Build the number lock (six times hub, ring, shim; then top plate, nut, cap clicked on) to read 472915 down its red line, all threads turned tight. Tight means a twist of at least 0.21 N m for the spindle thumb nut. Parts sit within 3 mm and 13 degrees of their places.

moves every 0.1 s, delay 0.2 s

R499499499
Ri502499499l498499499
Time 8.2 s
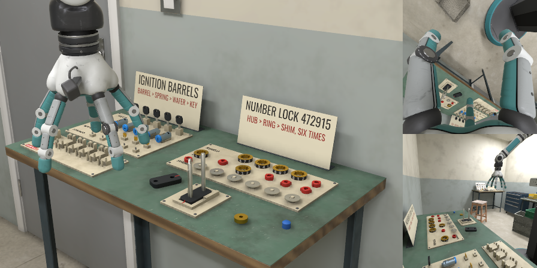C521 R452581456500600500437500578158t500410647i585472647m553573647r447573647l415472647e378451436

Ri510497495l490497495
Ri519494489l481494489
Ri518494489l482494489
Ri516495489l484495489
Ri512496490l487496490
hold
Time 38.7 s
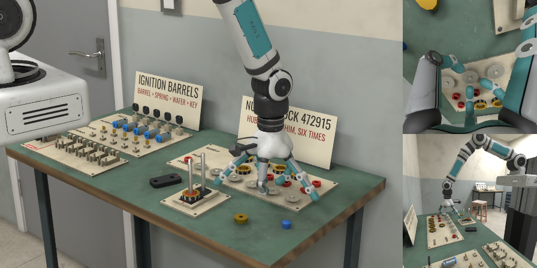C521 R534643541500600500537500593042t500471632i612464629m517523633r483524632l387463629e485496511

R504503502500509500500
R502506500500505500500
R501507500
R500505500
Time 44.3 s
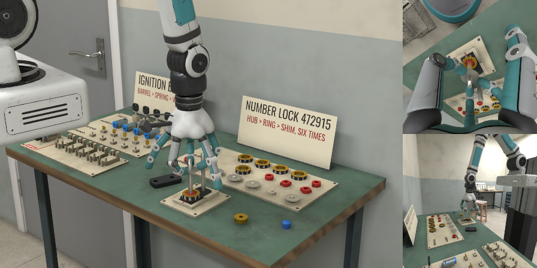C521 R489629534500600500557500582030t500477633i594469643m514518632r487518633l407470643e464470512

R500522498
R500516499
R500509499
R500503499
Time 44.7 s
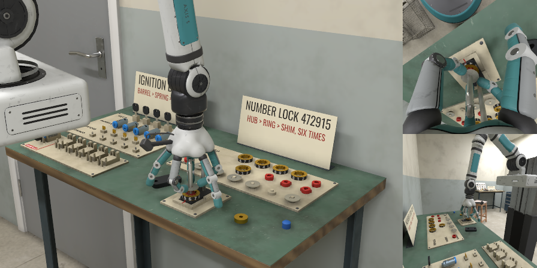C521 R489641534500600500557500582030t500477633i594469643m514518632r487518633l407470643e470480517

hold
Rt500503498r501499500
hold
Rt500502499
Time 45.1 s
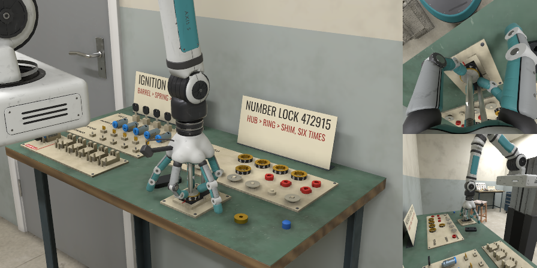C521 R489643534500600500557500582030t500477632i594469643m514518632r487518633l407470643e471481518

Rt500501500m499499500r500499500
Rt500499500m500501500r500501500
R500499498m501501500
Rt500499500r499501500
R500498499t500498500m501502500r499502500
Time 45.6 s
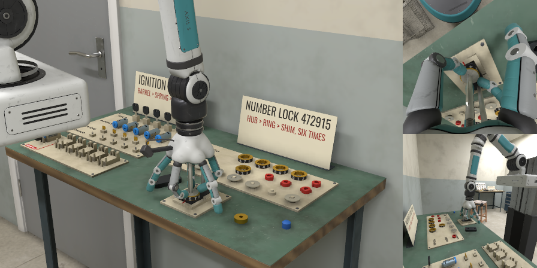C521 R489643534500600500557500582030t500476632i594469643m514518632r487518632l407470643e471481518

R499496499t500496500i502499499m502504500r497504500l498499499
R499490499t500495500i509497494m503504500r496505500l491497495
R499484498i513496491l486495491
R500472498i514496490r498502500l486495490
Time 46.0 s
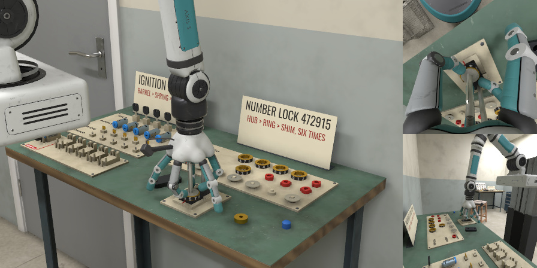C521 R489641534500600500557500582036t500473632i595469642m515521632r485521632l406470642e470481517

R500461499i511497492m501501500l490496492
R500458499l493498494
R500461499t500499500i504499496m499499500r501499500l495498496
R506468500499497500500t500502500m497497500r503496500
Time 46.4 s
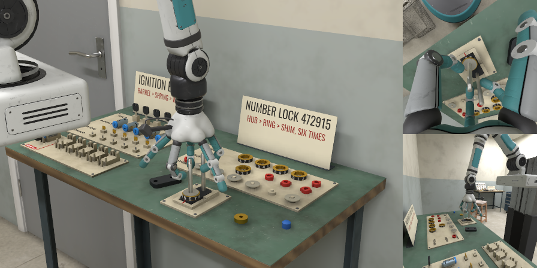C521 R489628534500600500557500582043t500470632i610464632m517523632r483524632l391464632e465471513

R513475501499493500500t500506500
R525486504500487500500m497497500r503496500
R535495506500481500500t500501500m500500501r500499500
R546500508500475501500t500501499i499500501m499498499r502498499l502501502
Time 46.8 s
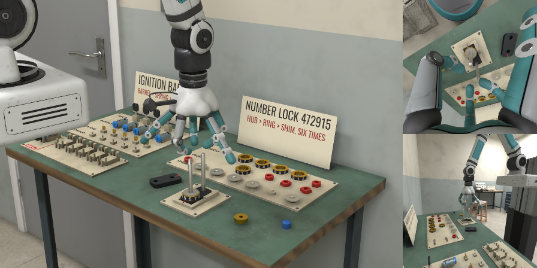C521 R493615535500600500551500586036t500474632i612464629m515521632r485521633l387463629e458462506

R555500510500470500500t500501500i501500500m500499500r500499500l500501500
R559499510500468500500t500501499r501499499
R559499510500468499500t500503499i497501503m498498499r501498499l502501502
R558499511501468499500i494502505m498498499r502498499l506502505
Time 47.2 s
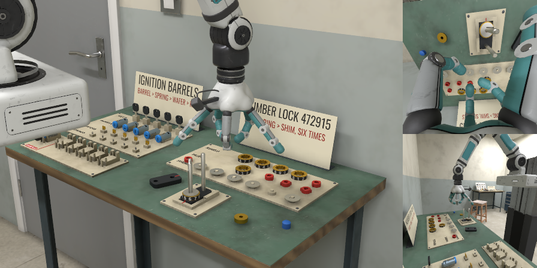C521 R515615539500600500513500599032t500476632i613463629m514519632r486519632l388464630e466468506

R558500511501468499500i494502505
R558503511500468499500t500499501i502499498m500500501r500501501l498499498
R556508510500469499500m501501501r499502501
R549519509500473499500
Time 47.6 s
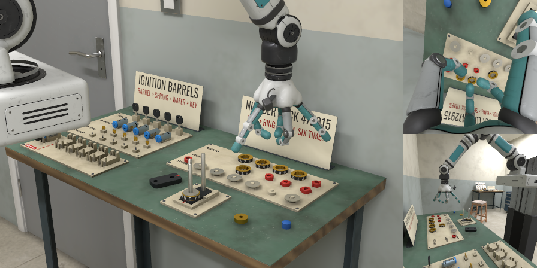C521 R541616545500600500465500594028t500478631i608465633m513518631r488517631l393466634e477479507

R540530507500478499500i502499498
R527538505500484499500
R517541503501490499500
R508537501501495499500
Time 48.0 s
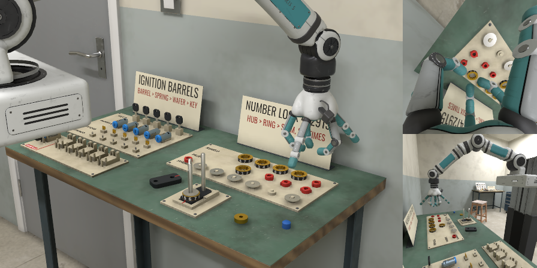C521 R562628549499600499431500573031t500476632i612463629m514519632r487519632l388464630e490505510

R503530500
R501520500
R500512500
R499505500
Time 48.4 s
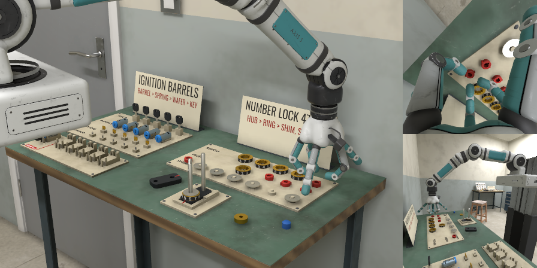C521 R565641549500600500428500569031t500476632i613463629m514519632r487519632l388464630e492516510

hold
hold
R500499499500499500500
hold
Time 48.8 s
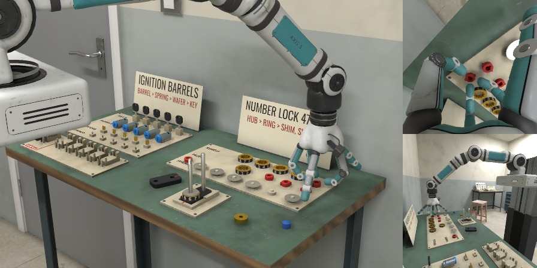C521 R565643549500600500428500569031t500476632i613463629m514519632r487519632l388464630e492519511

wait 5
R499499500
hold
hold
hold
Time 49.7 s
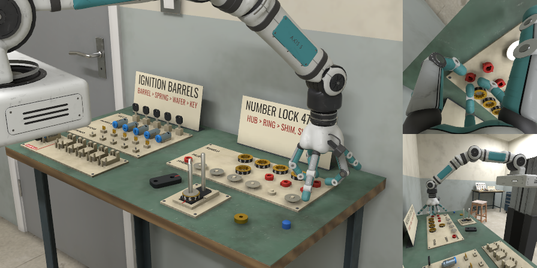C521 R565643550500600500427500569031t500476632i613463629m514519632r487519632l388464630e492520511

R499500503
R499502507
R499506507
R499510505
R500510502
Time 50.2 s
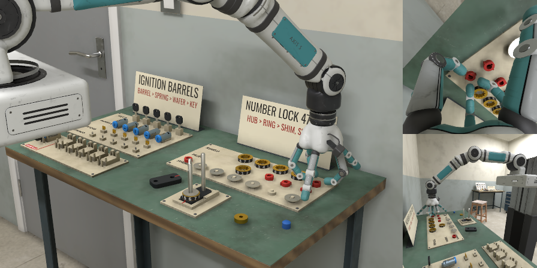C521 R565644551500600500427500569031t500476632i613463629m514519632r487519632l388464630e492521512

R500506500
R499503499
hold
Rt500500501r499500501
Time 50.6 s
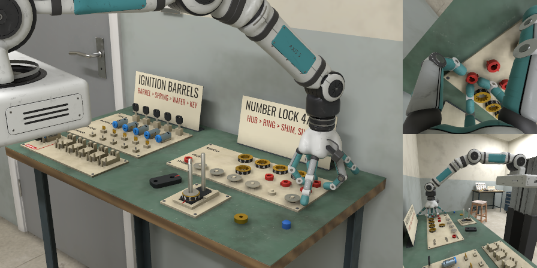C521 R565648553500600500427500569031t500476632i613463629m514519632r487519632l388464630e492526512

Rm500501501
Rt500501501m499500501r500499501
Rt500505501m497497501r502496501
Rt500508500m495494500r504494500
Rt500510500m494491500r506492500
Rt500501499i499500501m499499499r501499499
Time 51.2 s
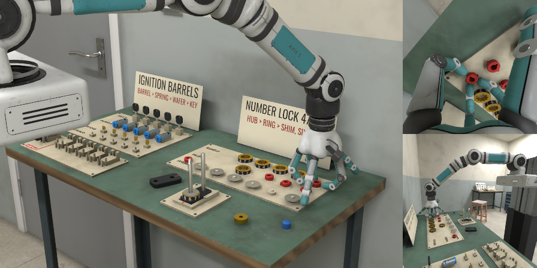C521 R565648553500600500427500569023t500481632i613463629m511516632r488516632l388464630e492526512

Rt500501498i495502504m499498498r501499499l504501503
Ri494502505r500500498l506502505
R499497499t500504499i494502505m499496499r501498500l506502505
R499493499i494502505l506502505
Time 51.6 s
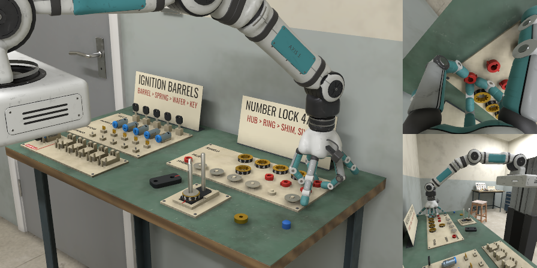C521 R565648553500600500427500569019t500483631i609464632m510515631r490513631l391465632e492526512

R499491499i494502505l506502505
R499490498t500503498i494502504m498496498r501499499l506502505
R499487499i494502504l506502504
R499482499i494502504
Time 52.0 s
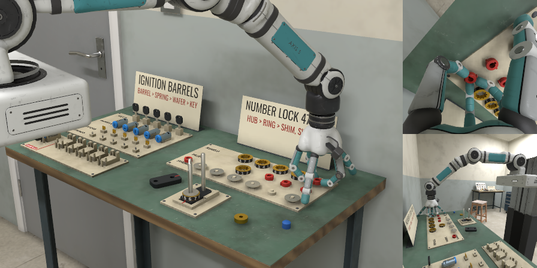C521 R565646553500600500427500569018t500483633i604466637m510515633r490513633l396466637e492524512

R498472499i494502504l503501502
R496461498500502500500i494502504l504501502
R491454497500505500500
R485453496500507500500
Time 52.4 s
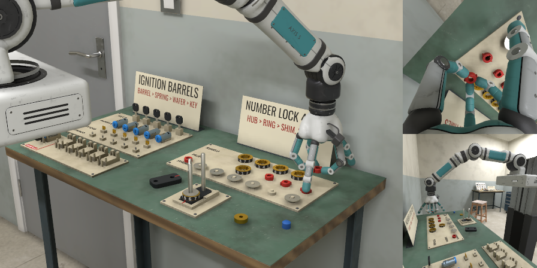C521 R564636553500600500428500569018t500483632i597468641m510515633r490513632l401468640e491517512

R477460494500511500500l503501501
R470470492500516501500
R467482491500518501500
R466492491500518501500
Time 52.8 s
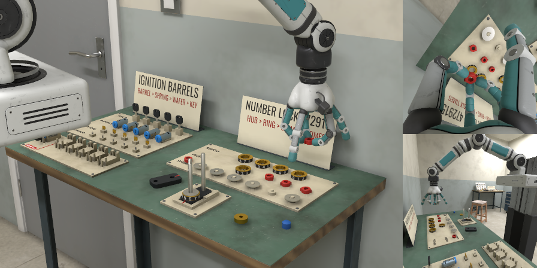C521 R555617550500600500441500581018t500483632i593470643m510515633r490513632l407470643e484492509

R466497490500518500500
R466498491500518500500
R466499491500517501500
R466499491500517501500
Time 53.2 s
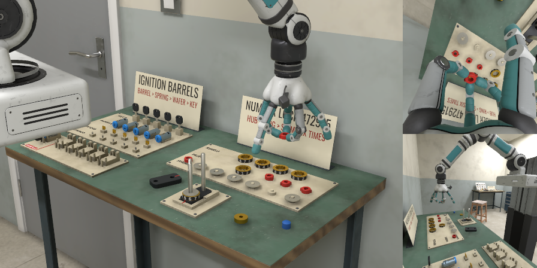C521 R540615547501600500466500594018t500483632i593470643m510515633r490513632l407470643e477481508

R467499491500518500500
R466499491500518500500m499495497
R466499490500518501500
R466499490500518501500
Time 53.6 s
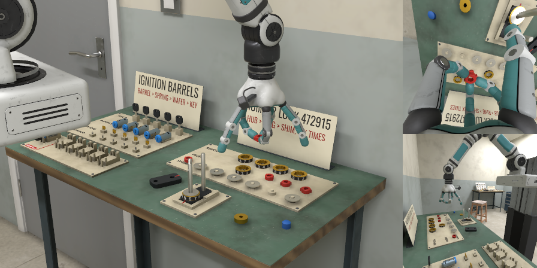C521 R527615544501600500489500599018t500483632i593470643m510515633r490513632l407470643e473475507

R466499491500517500500
R467499491500517500500
R467499491500518501500
R467499491500518501500
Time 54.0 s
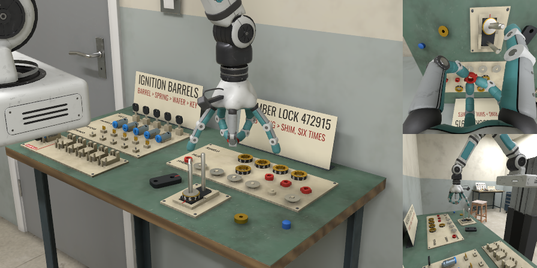C521 R510615540501600500519500598018t500483633i593470643m511514633r490513632l407470643e465467506

R467499491500517500500
R469499491500516500500
R474499492500514501500
R480499493500511501500
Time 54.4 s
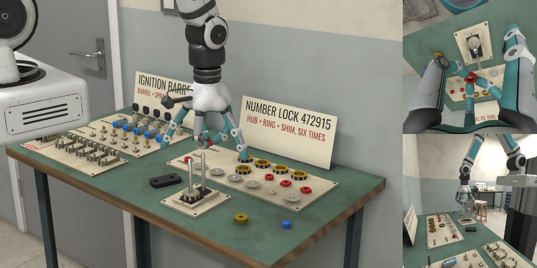C521 R498615536501600500541500591018t500483633i593470643m511514633r490513632l407470643e460463505

R486499495500507500500
R492499497500504500500
R497499498
hold
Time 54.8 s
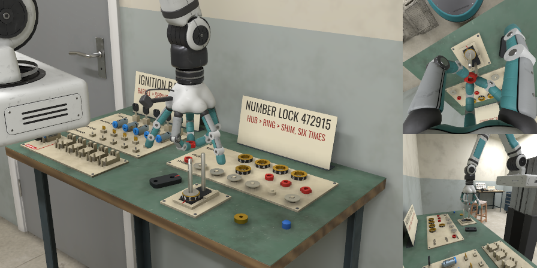C521 R490614534500600500555500584018t500483633i593470643m511514633r490513632l407470643e456460505

hold
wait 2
Rm497496497r500500501
hold
hold
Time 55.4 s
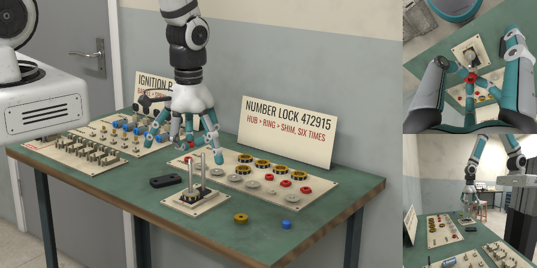C521 R489614534500600500555500584018t500483633i593470643m511514633r490513632l407470643e456460505

hold
Rt500502498i502500499m499496497l498499499
Ri503499498l496499498
Ri504499497l495499498
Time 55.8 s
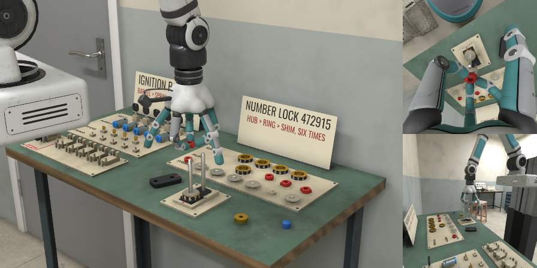C521 R490614534500600500555500584018t500483632i593470643m510515633r490514633l407470643e456460505

Ri504499497r500500499l496499498
hold
hold
R500505498500497500500
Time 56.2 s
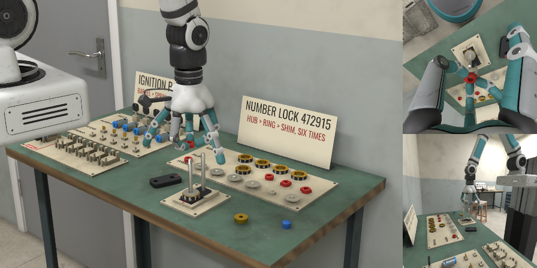C521 R490614534500600500555500584018t500483632i598469640m510514632r490514633l402468640e456460505

R500511498501495500500t500502499i502499499m499497499r501499499l498499499
R500514498501495500500
R500515498500496500500i502499499l498499499
R500514499r500499500
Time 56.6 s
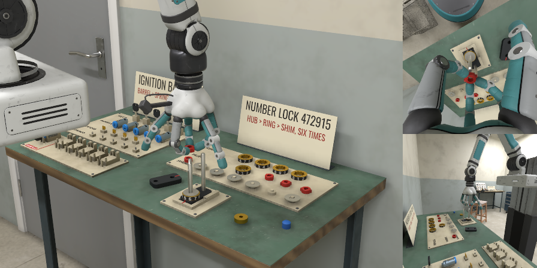C521 R490618534500600500551500586019t500483632i599468639m510514632r490514632l401468640e457462506

R500512499
R500511499
R499511498
R500512498i499500501l501500500
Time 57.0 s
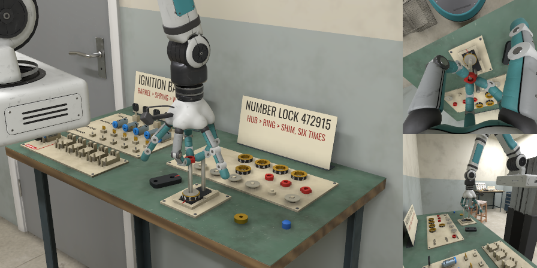C521 R490625534500600500548500588019t500483632i601467639m510514633r490513632l399467639e462467510

R500514499
R500520499
R500525499
R500525499
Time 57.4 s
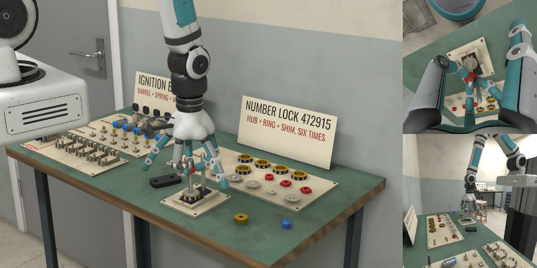C521 R490632534500600500548500588019t500483632i600467639m510514633r490513632l400467639e466472513

R500521499
R499515498m498497498r501499499
R499509498
R500503499
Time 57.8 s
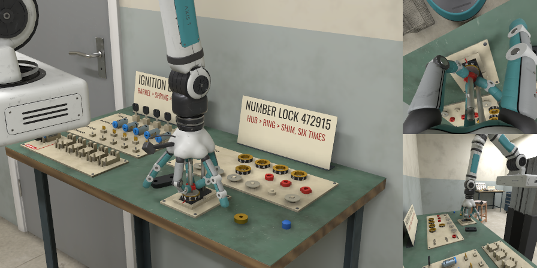C521 R490641534500600500548500588019t500483632i600467640m510514633r490513632l400467639e470479516

hold
Rt500503499i499500500m499496498l501501501
Ri498501501l503501502
Rm499497499
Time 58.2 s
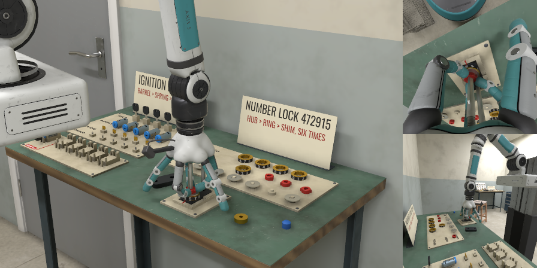C521 R490642534500600500548500588018t500483632i600467640m510514632r490513632l400467639e471481517

Rt500501500i501500500m499499500l500499500
R500499499t500499500m500501500r500501500l498499499
Rr499501500
Rt500499500m501501500l499500499
R499498498t500498500m501501500r499501500
